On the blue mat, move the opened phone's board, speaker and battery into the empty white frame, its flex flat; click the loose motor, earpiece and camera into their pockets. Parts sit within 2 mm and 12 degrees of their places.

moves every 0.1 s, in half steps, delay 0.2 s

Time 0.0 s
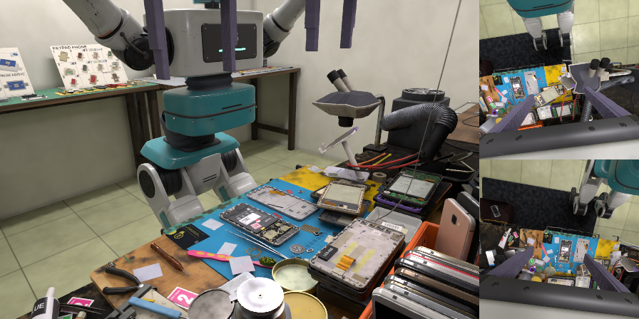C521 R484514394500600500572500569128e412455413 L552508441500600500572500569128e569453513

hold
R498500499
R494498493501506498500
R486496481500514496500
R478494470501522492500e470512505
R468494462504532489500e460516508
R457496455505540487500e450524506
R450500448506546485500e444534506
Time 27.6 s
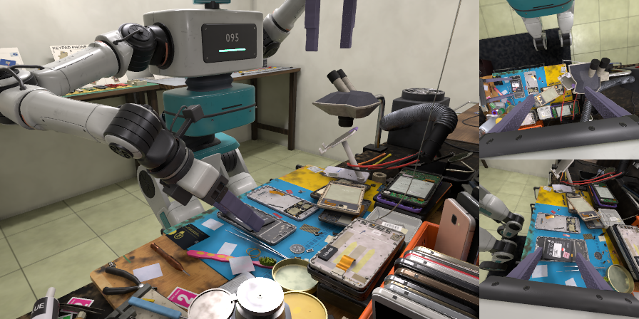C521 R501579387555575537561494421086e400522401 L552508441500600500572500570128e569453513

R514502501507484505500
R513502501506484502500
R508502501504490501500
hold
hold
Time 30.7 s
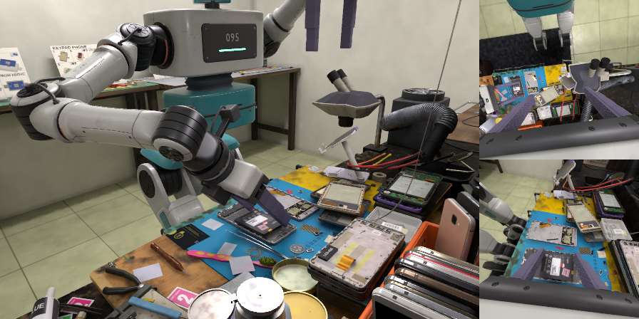C521 R514580391549574546570499428076e416529396 L552508441500600500572500570128e569453513

hold
hold
hold
R500498500
R500494500
R497488497
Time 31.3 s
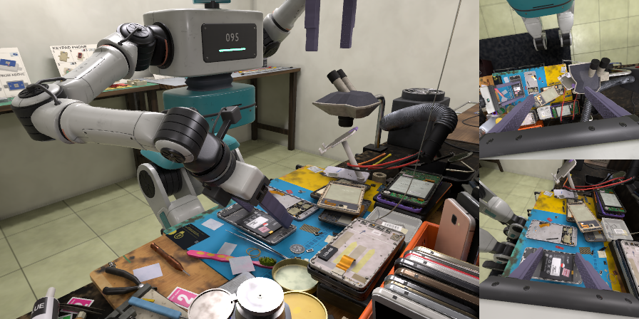C521 R514581391549575545570498428082e415529396 L552508441500600500572500570128e569453513

R476488480502500501500
R458494466503500503500
R465498473
hold
hold
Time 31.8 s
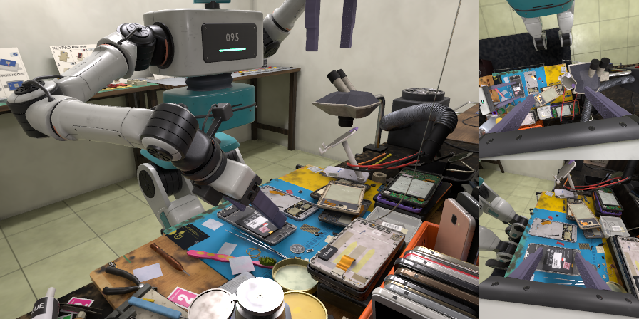C521 R509578387548575546570500428082e414527396 L552508441500600500572500570128e569453513

hold
R485498511500500500460
R467498524502500501460
R449500536503500503460
R442502544503500503500
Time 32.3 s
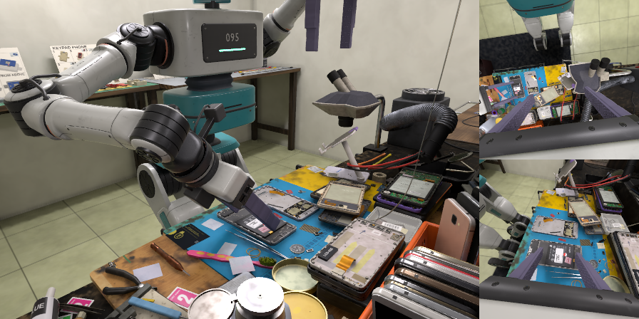C521 R507578387548575547570500428082e412526397 L552508441500600500572500570128e569453513

R448504540504500501463
R460506530
R479506515
R491502505
hold
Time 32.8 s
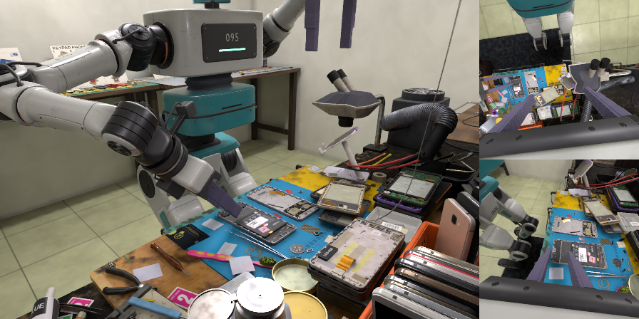C521 R494579396547574548569503428042e398520402 L552508441500600500572500570128e569453513

R500500500
hold
hold
R501504498
R501508498501498503500
R501508498
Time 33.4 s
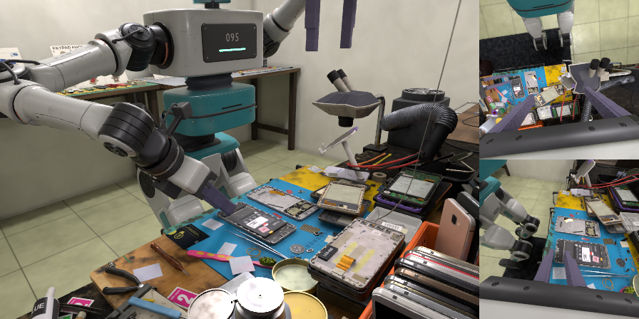C521 R493579397547574548570503428027e397520402 L552508441500600500572500570128e569453513

R501504498500500500488
R499502502
hold
hold
R498500499500500500504
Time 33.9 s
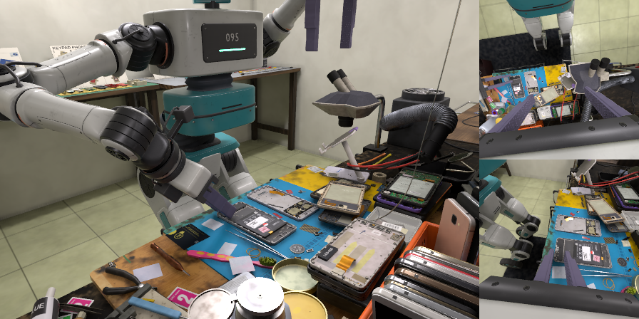C521 R493581397546574549570504429022e398521402 L552508441500600500572500570128e569453513

hold
hold
hold
R500500500500500500495
hold
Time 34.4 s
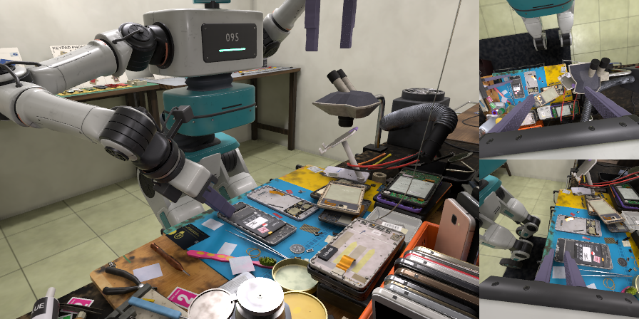C521 R493581397546574549570504429025e398520402 L552508441500600500572500570128e569453513

hold
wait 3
R500500500498500499500
R500500500495500496500
R499500502492500493500
R499500502492500493500
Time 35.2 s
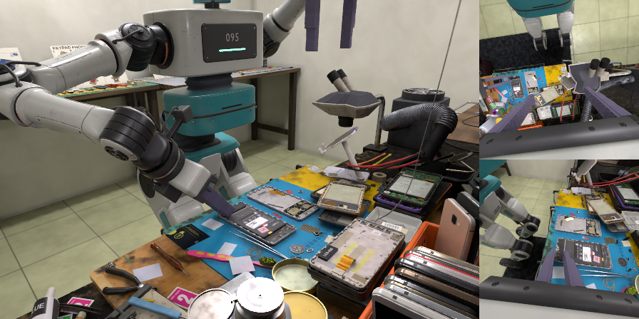C521 R493581397546574548570503429021e397520402 L552508441500600500572500570128e569453513

R499498502491500490500
R499498502491500490500
R499498502489500489500
R500498500489500489500
R498500499494510493500
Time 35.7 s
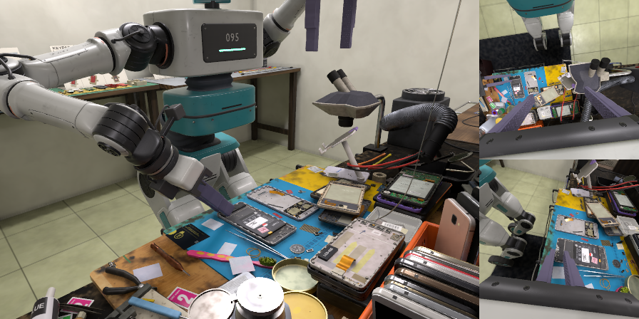C521 R492580397552574542570491429022e392516404 L552508441500600500572500570128e569453513

R499500497498522499500
R499500497500528500500
R499500497500526500504
R499500497500516500500
R498500499500504500511
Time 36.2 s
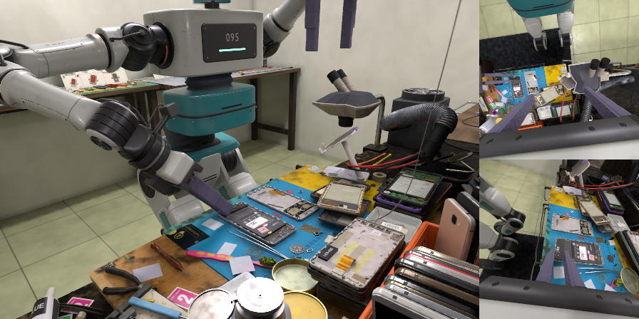C521 R492580397561573530559484421022e387509408 L552508441500600500572500570128e569453513

R498498499
R500496500502498501500
R502494501505494504500
R506496502510488508500
R509498504515480512500
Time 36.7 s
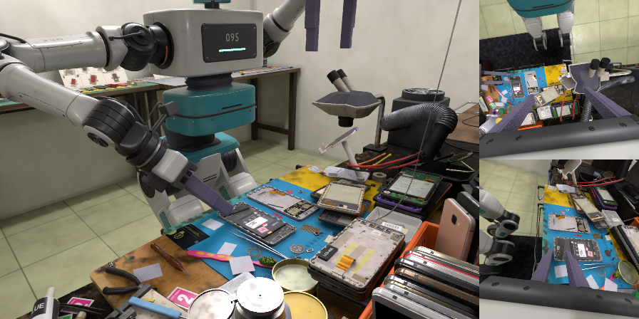C521 R492580396563573526553484417033e385507409 L552508441500600500572500570128e569453513

R509500504518476514500
R507500505516480513500
R505500504511484511500
R503500503
hold
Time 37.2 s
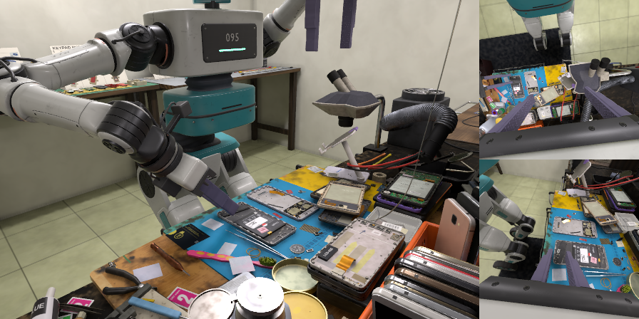C521 R494579397549574546567501426033e396519403 L552508441500600500572500570128e569453513

hold
hold
R509500504500514500490
R519500505502528501500
R523502507502530501500
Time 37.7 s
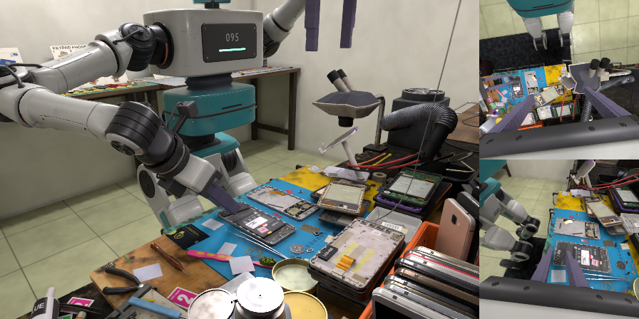C521 R494579398546574549570504429033e398521402 L552508441500600500572500570128e569453513

R521504506502526501500
R513506505500516500500
R504506501
R500506500500502500500
R500506500
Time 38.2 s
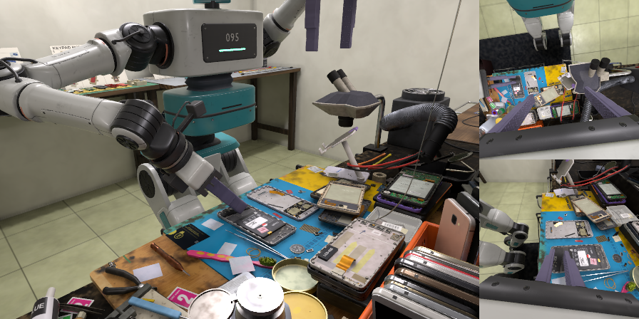C521 R499580399555574538552505415023e394519404 L552508441500600500572500570128e569453513

hold
R500504500500500500493
hold
R499502502
hold
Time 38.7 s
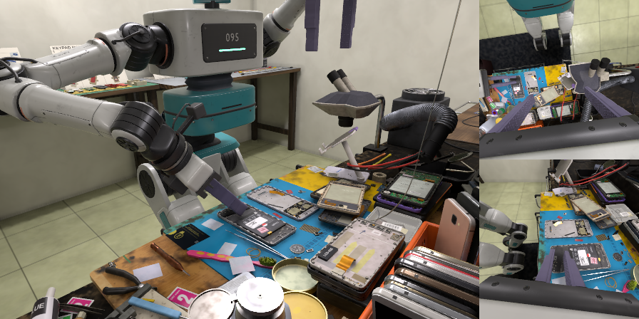C521 R499581399555574538551505414023e394519404 L552508441500600500572500570128e569453513

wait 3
R500500500
R500496500
R500492500
R500488500
hold
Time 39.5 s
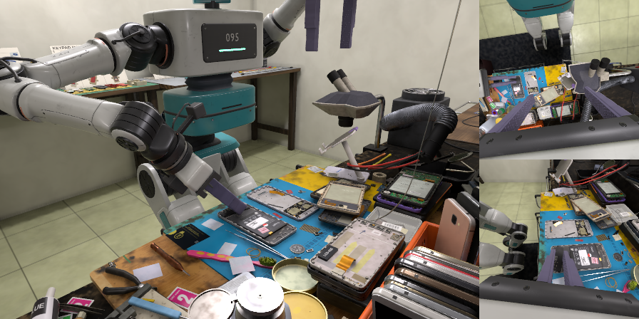C521 R499580399555574538551505414019e394518404 L552508441500600500572500570128e569453513

hold
hold
R508492512500496500500
R519484529500490500500
R531486547500486500500
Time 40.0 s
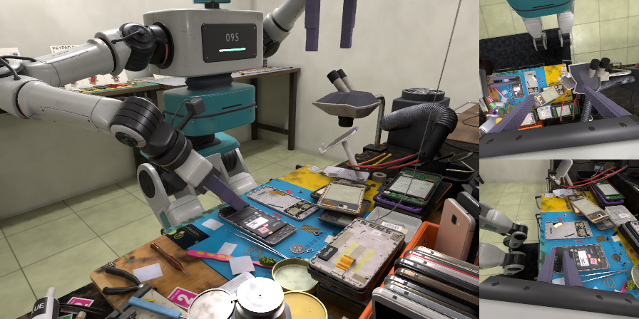C521 R499579399555574538551505414019e394518404 L552508441500600500572500570128e569453513

R539492560500486500500
R544498567500486500500e541526484
R543502564500484500500e543524483
R533508552500486500500
R522514537500490500500
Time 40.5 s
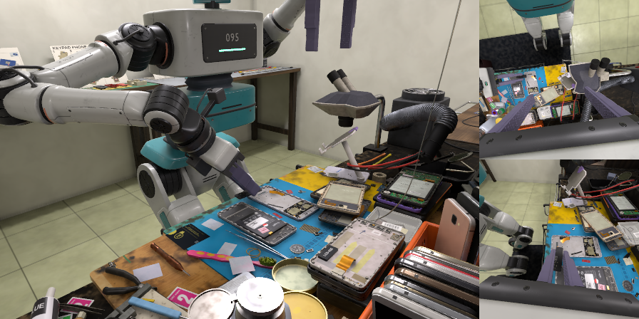C521 R508576412550575544561505421019e401523401 L552508441500600500572500570128e569453513

R512510518
hold
hold
hold
R498506499
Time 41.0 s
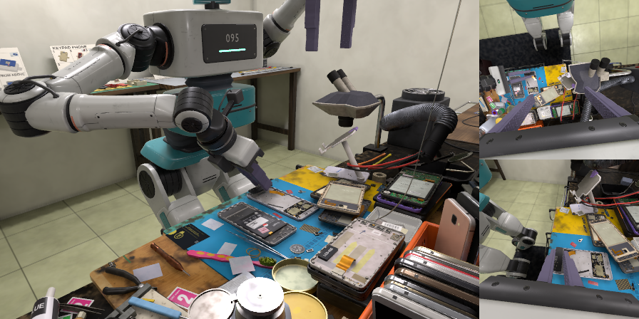C521 R514578421547575547567505426019e407527399 L552508441500600500572500569128e569453513

R498510499
R498510499500502500500
R500506500500502500510
R500504500500500500504
hold
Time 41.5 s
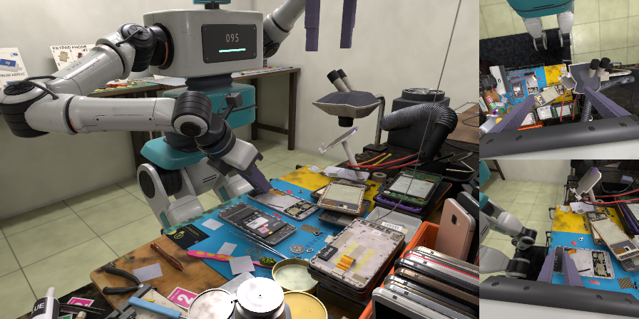C521 R513580420547574547566505425019e407528399 L552508441500600500572500569128e569453513

hold
hold
hold
hold
hold
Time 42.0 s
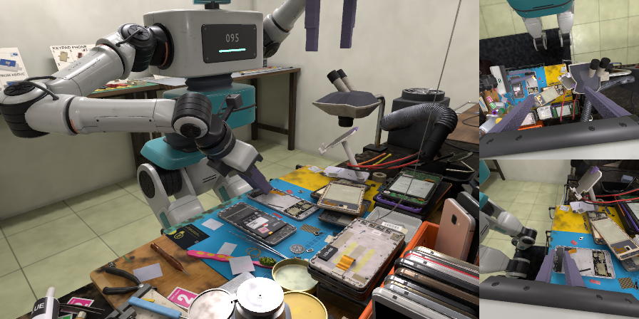C521 R513581420547574547566505425023e407528399 L552508441500600500572500570128e569453513

R500494500
R500490500498500499489
R502492501495500496500
R503498499494498493500
R501504498496498494500
hold
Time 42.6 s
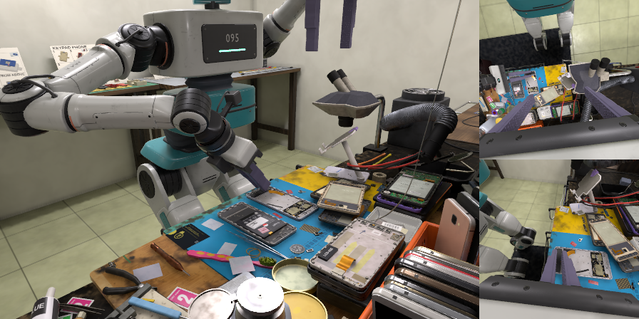C521 R513579421548575546567502426012e406527399 L552508441500600500572500570128e569453513

R500506500
R500508500
R500508500
R500508500
hold
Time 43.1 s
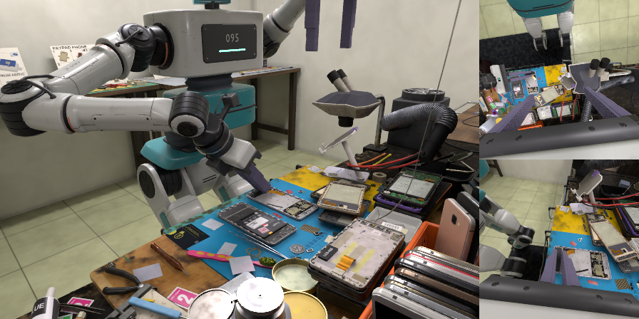C521 R514580420550574545567500426012e405527399 L552508441500600500572500570128e569453513

hold
R499498502
R499490497499500502540
R499484480500500500540
R497482458500500500540
R494488429498498499540
R494494407499498497540
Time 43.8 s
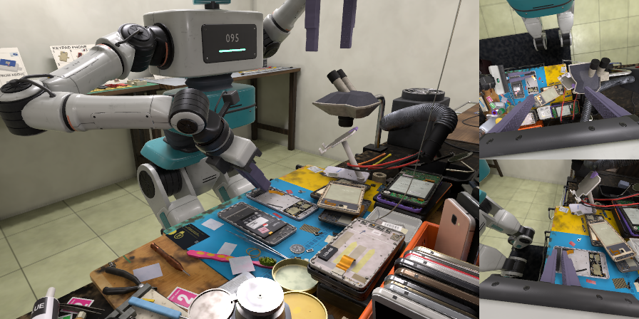C521 R513578418550574545567500426012e406527399 L552508441500600500572500570128e569453513

R493498398499500497540
R493502398498500499500
R496510419
R496514445
R498510471
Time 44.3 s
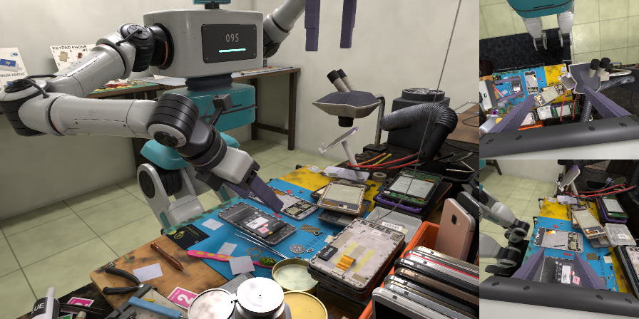C521 R511577395550574545568498427082e410527397 L552508441500600500572500570128e569453513

hold
hold
hold
R500504500
R503508499498500499500
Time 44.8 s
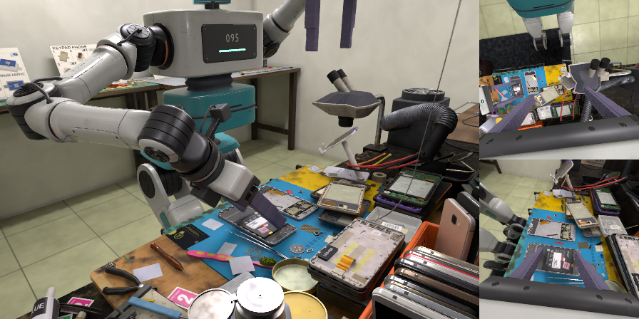C521 R511579387550574545568498427082e413528397 L552508441500600500572500570128e569453513

R503508499
R502508501
hold
hold
R500500500500500500491
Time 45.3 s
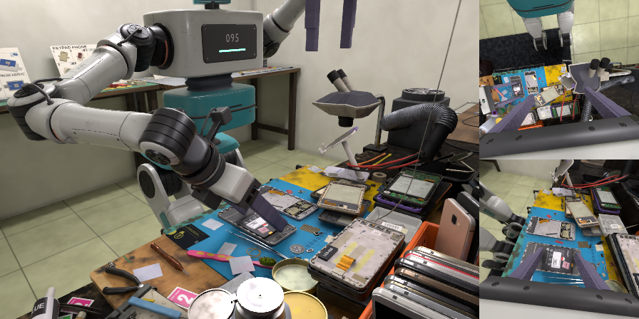C521 R511580387550574544568498427082e413529397 L552508441500600500572500570128e569453513

hold
hold
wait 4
R500496500
R500494500
R500488500
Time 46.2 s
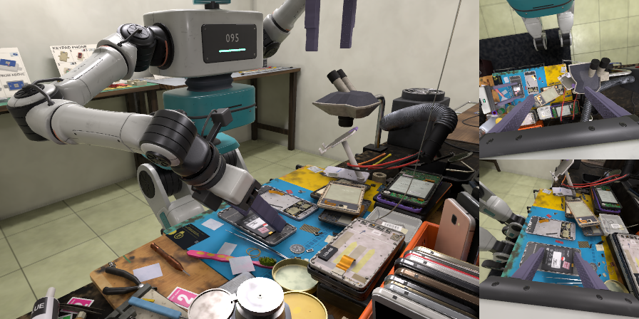C521 R511580387550574544568498427076e413529397 L552508441500600500572500570128e569453513

R500486500
hold
hold
hold
R507492516
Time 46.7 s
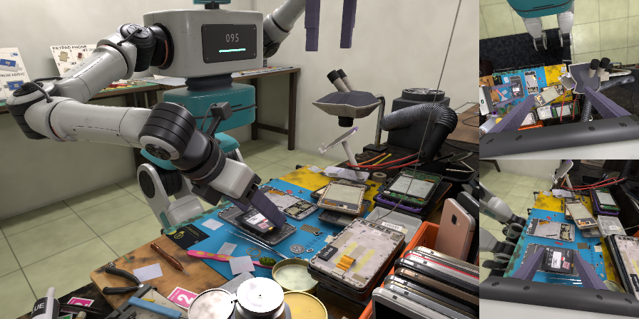C521 R511578387550574544568498427076e413528397 L552508441500600500572500570128e569453513

R513486533501500503500
R523488552
R531494568504500501500
R532500577504502501500
R531504575504502501500
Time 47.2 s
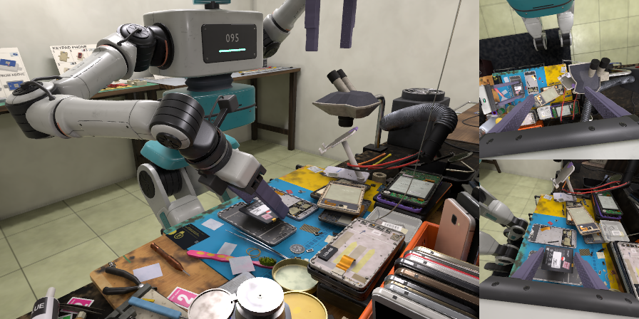C521 R514576393549575544568499427076e413528397 L552508441500600500572500570128e569453513

R524508559
R516512541502500501500
R508508523
hold
hold
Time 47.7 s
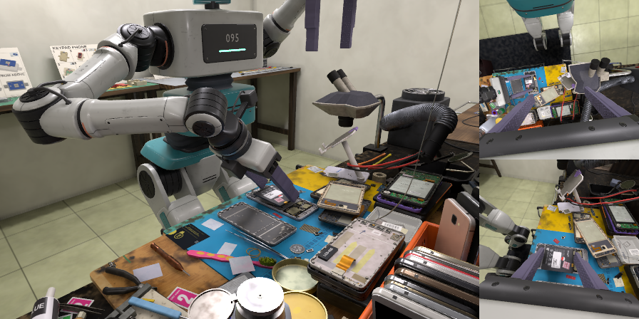C521 R521578411549575546567501426076e415531397 L552508441500600500572500570128e569453513

hold
R500504500501500503500
R500510500501498503500
R500512500
R500510500
hold
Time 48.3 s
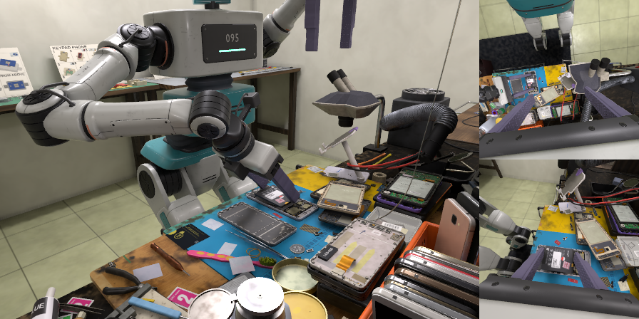C521 R522579412548575546568503426076e416531397 L552508441500600500572500570128e569453513

R500502500500500500510
R500502500500500500504
hold
hold
hold
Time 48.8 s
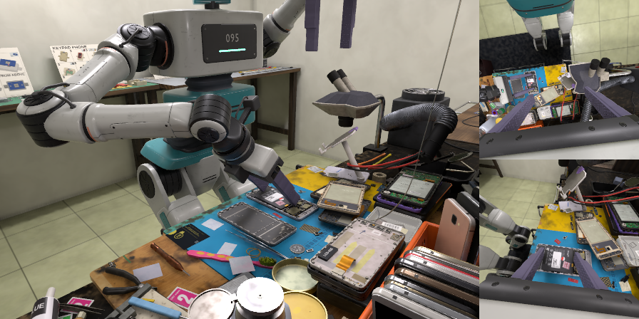C521 R522580411548575546568502427076e416532397 L552508441500600500572500570128e569453513

hold
R500502500
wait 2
R500498500
R500494500500500500464
R500494500
R500496500497500497500
